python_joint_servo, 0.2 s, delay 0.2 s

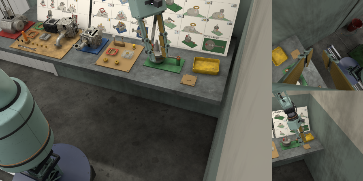R joints 43 29 116 -39 41 -62, 425 -553 253, -27 -31 -91, -77 64 1, 44. Torso joints 146. Camera -331 -835 906, 60 32 -73, 40 -91 -7
arm.servo_j([0.746, 0.504, 2.026, -0.679, 0.715, -1.079])
arm.gripper.move(0.044)
torso.move(0.146)

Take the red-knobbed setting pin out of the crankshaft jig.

arm.servo_j([0.571, 0.529, 2.084, -0.964, 0.682, -0.918])
